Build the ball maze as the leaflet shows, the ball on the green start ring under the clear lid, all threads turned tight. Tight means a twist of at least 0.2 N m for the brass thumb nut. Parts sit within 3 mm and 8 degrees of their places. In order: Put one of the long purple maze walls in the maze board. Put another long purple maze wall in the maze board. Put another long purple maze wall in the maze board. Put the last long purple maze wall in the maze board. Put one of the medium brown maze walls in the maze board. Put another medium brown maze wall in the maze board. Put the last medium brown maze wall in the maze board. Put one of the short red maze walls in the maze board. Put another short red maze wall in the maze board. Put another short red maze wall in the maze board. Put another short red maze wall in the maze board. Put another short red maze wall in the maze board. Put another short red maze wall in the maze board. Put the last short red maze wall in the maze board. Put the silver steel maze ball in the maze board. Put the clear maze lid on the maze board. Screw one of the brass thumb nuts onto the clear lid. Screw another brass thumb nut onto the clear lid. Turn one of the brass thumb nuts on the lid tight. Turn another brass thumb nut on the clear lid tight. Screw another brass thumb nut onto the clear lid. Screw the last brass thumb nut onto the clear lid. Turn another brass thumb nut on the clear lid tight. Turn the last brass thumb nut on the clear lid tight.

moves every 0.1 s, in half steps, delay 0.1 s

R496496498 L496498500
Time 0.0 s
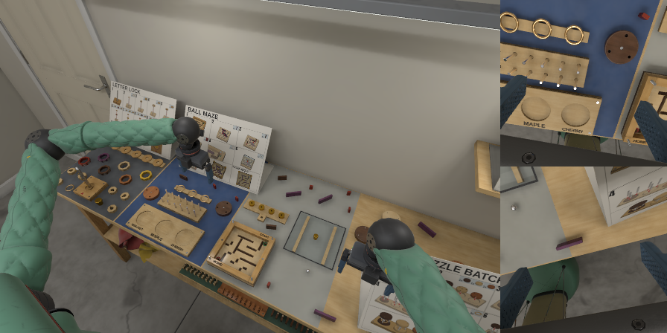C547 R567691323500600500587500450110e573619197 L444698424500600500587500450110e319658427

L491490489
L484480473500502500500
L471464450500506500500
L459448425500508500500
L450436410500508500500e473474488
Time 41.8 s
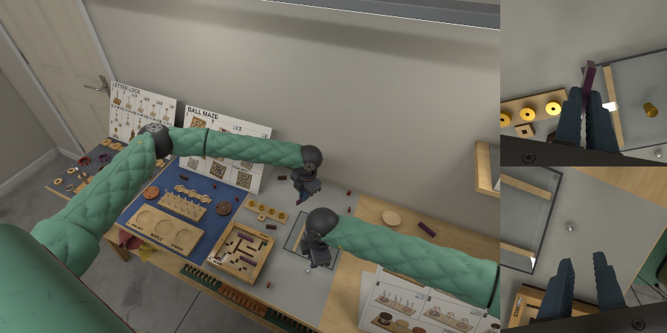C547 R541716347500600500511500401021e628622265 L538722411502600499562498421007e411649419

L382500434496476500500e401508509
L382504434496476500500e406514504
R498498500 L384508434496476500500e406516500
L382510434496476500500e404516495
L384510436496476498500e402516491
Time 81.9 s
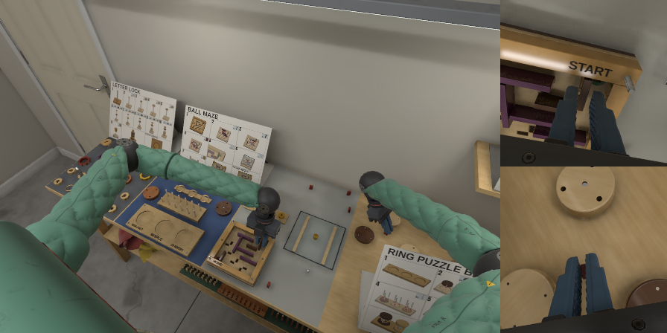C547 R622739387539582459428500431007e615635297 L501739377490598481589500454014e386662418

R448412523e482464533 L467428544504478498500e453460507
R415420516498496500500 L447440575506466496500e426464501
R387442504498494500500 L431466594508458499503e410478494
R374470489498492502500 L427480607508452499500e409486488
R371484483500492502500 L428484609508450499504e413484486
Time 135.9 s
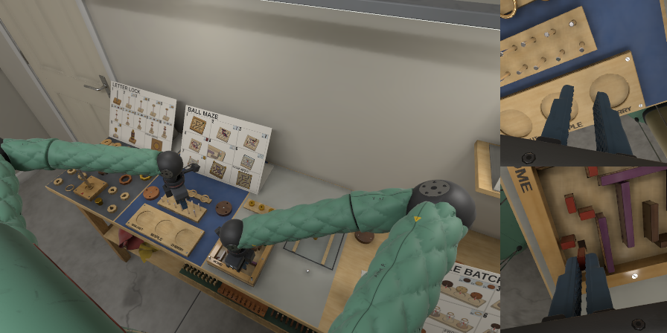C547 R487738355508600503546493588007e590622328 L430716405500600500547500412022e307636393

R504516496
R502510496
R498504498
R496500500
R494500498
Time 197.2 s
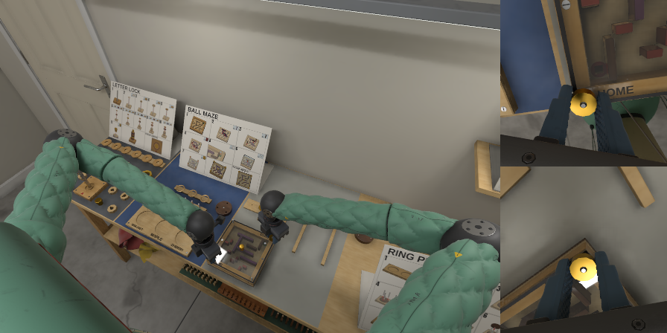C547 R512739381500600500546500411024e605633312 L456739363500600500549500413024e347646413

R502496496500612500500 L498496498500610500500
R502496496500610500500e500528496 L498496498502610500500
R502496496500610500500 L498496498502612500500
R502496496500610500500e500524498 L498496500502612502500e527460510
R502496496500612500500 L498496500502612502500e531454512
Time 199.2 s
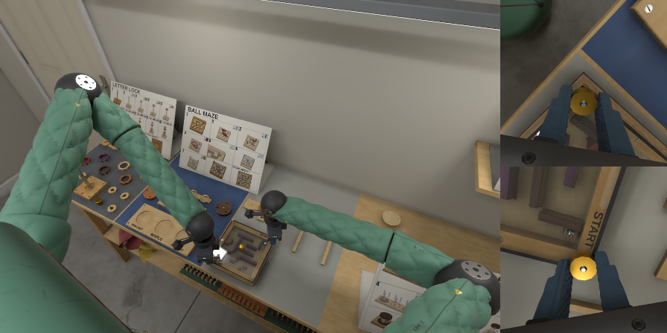C547 R512739381500600500499500600024e608658303 L455739363500600500498500600024e376604418

hold
R500498496500502500510 L500496500500502500510
hold
hold
L498496498
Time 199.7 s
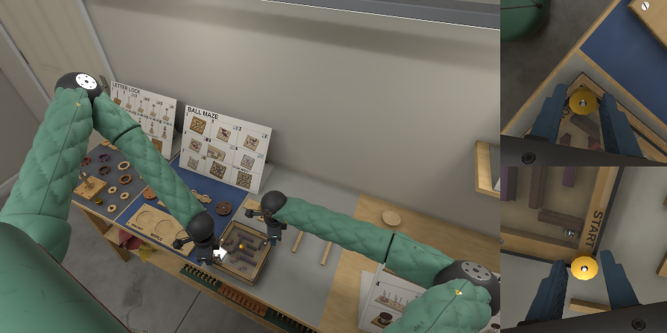C547 R512739380500600500500500600034e608658302 L456739363500600500499500600034e377604418

R498494498 L498496496
R498480498 L500482496e486504499
R500460500500496500500e499478508 L500466498500498500500e458514497
R500442506500480500500 L493442510500494500500e410528492
R499434512500458500500 L480428527500488500496e379536482
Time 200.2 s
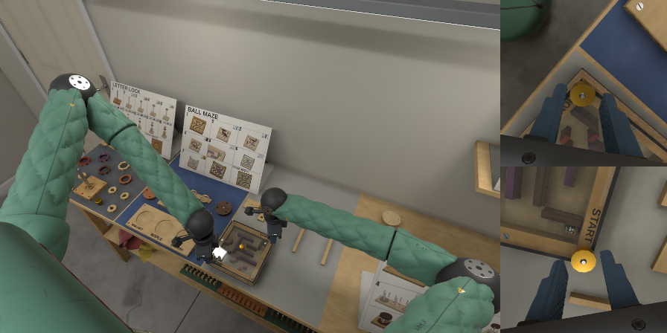C547 R512732381500600500495500600034e609653303 L455733364500600500497500600034e367606417

R499448522500434500500 L462436554500478500500e368522471
R498468528500420500500 L451458575500468500493e368524463
R498484528500412500500 L448470591500462500500e361556454
R500486530500412500500 L446474593500460500500e365574449
R502488530500410500500 L443474594502460500500e389548450
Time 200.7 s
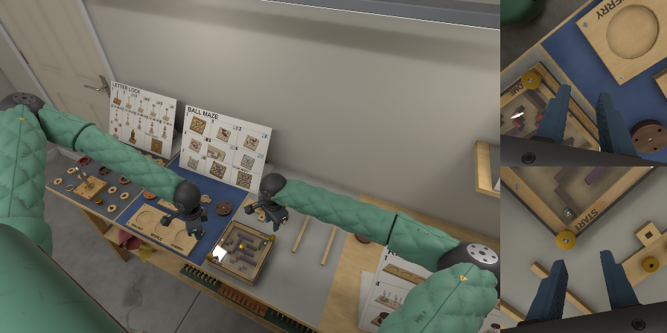C547 R512724388500600500432500573034e607645308 L443721383500600499470501595027e330617407

R502488528500412500500 L446476589502462500495
R502490526502412500500 L453476579502466502500
R500494524502412500500 L459480567500472502500
R502494528500412500500 L471484548500480500500
R500496528500412500500 L482488531502486500500
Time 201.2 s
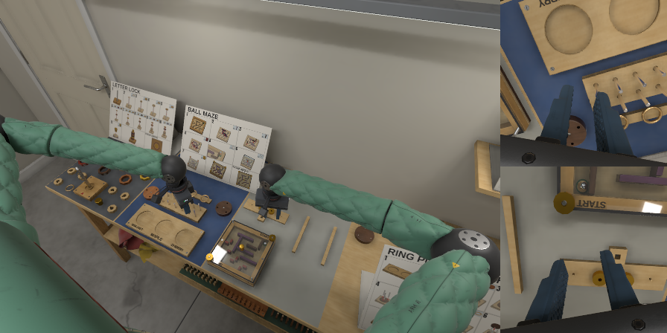C547 R512723396500600500400500503034e603641313 L431717403500600499445501583022e312619396

R500498528500410500500
R500498528500412500500e482494523 L500496502
R500500528500412502500e480494525
R500502528500412502500e478496527 L500496496
R500504528502412500500 Le510494507
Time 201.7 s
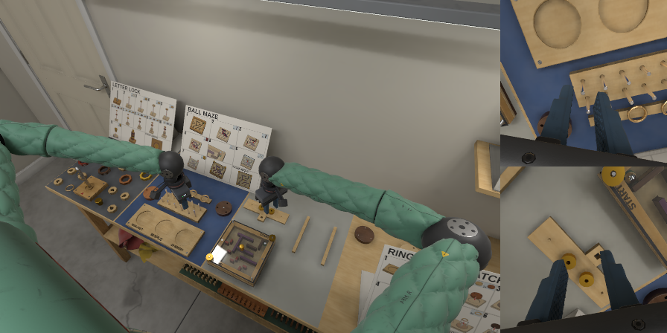C547 R512724405500600499434499425034e600638318 L430716405500600500442500582022e311620396

R500504528502410500500
R500506528502410500500
R500512526500412500500
R500512524500422500500
R501514520500432500500
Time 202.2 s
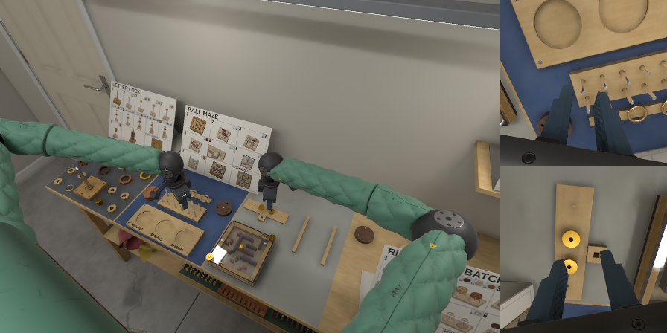C547 R512727413500600500504500400034e595638323 L430716405500600500442500582022e312619396

R499518514500454500500
R500518506502474500500
R500510500502488500500
hold
R500498498500500500500
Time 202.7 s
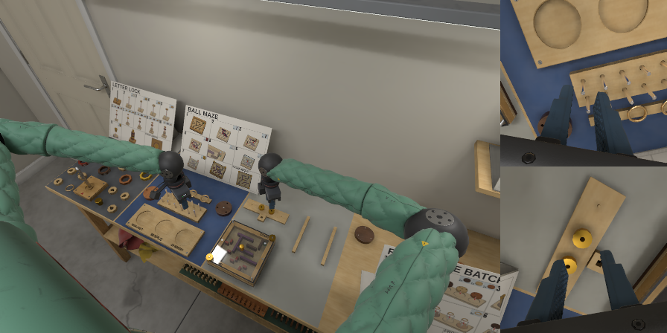C547 R512730414500600500522500403034e594640324 L430716405500600500442500582022e312619396

hold
hold
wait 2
L502496496
hold
hold
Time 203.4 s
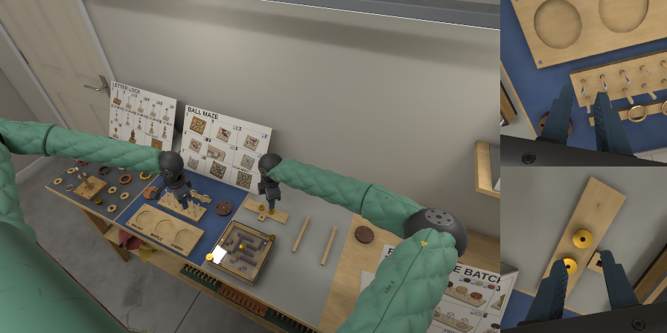C547 R512730415500600500522500402034e594640324 L430716405500600500442500582022e312619396

hold
R502518496500490500500
R504540496500482500500
R508556499
R512556501
R508546499
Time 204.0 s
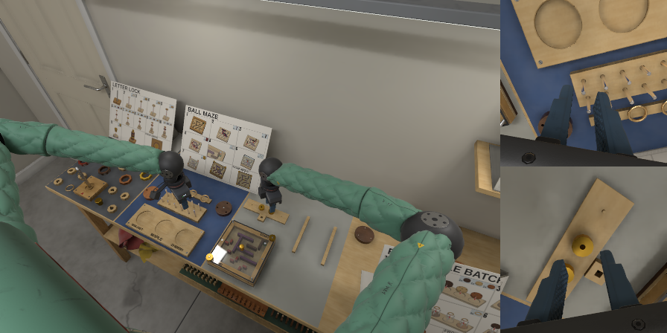C547 R513739415500600500530500404034e593646324 L430716405500600500442500582022e312619396

R504530498
R500516498
R500506496500500500466
R500500496
hold
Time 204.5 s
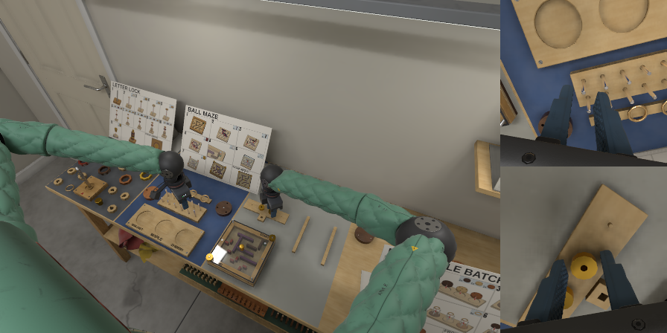C547 R513746415500600499529499404024e592649324 L430716405500600500442500582022e312619396

hold
L502498498500498500500
R500486498 L508498499500488500500
R500472498 L516498499500474500500
R498448498e500476504 L530500502500452500500
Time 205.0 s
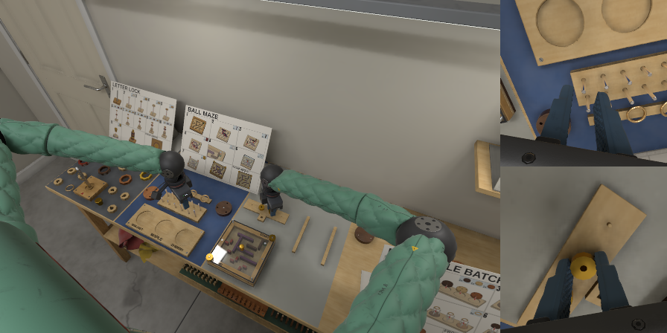C547 R513743415500600500529499404024e592647324 L432716405500600500435500576022e313619397

R496430494500496500500e500466506 L540502505500434500503
R491420481500486500500e504460502 L548502505500420500500
R486426467500474500500 L550504505500414500500
R483442453500460502500 L550504505500412500500e560504534
R484460443500450502500 L550504507500414500500e558500532
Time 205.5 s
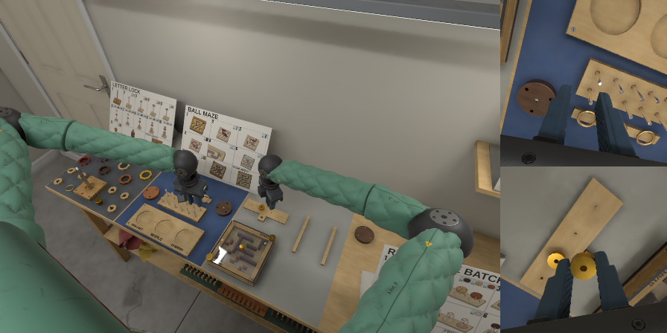C547 R511727410500600500545500411024e596637322 L443718407500600499402500518025e325619404

R484474435500444500500 L552502508502414500500e562504532
R484482435500444500500 L552502506502414500500e558510530
R484486439498444500500 L550504505500414500503e556510528
R484490439498444500500 L550506507500412500500e556514526
R482488439500444500500 L552502508500414500500e560508526
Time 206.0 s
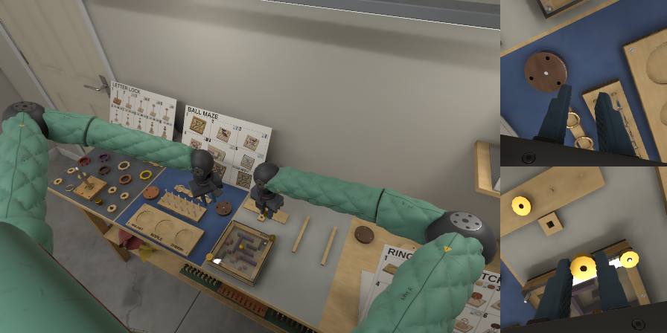C547 R506722394500600500583500444024e601633317 L456719410500600500417500444028e338620411

R484490437500444500500 L550504505500414500500e558508524
R484490437500444500500 L550502507500414500500
R484498437498446500500 L550506505502414500500
R484494437500444500500 L552502508502412500500e559516520
R484496437500444500500 L552504506500414500503e559516518
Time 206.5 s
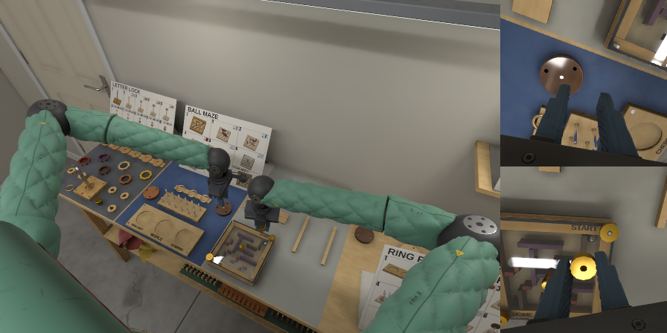C547 R502721377500600500600500496024e604630313 L471721413500600500488500401028e351622416

R484498439500444500500 L550504507500414498500e555512516
R484500437498444500500 L550506505500412500504e555516516
R484496439498446500500 L550500507500414500500e559516514
R482502437500444500500 L550506505500414500505e559518514
R484506435500444500500 L550508505502414500500e557522510
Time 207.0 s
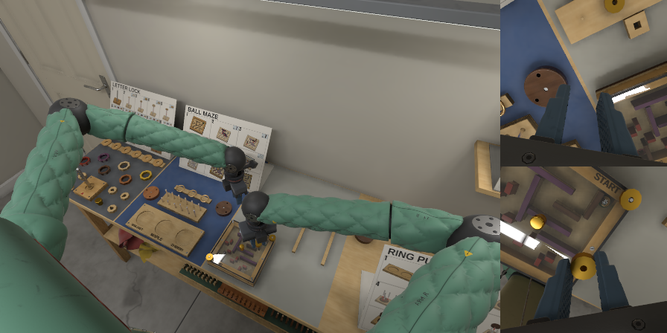C547 R498722363500600500592500540024e606628311 L482724415500600499555500416033e363625419

R484498439500444502500 L552498508502414500500e561516510
R484508435498444502500e500504496 L550508505500412500500e557522510
R484500441500446500500e500494500 L552500508500414498500e558518508
R486506445500450500500e496500502 L550506507500414500500e559520510
R487514451500458500500e500512500 L548512505502416500503e558526508
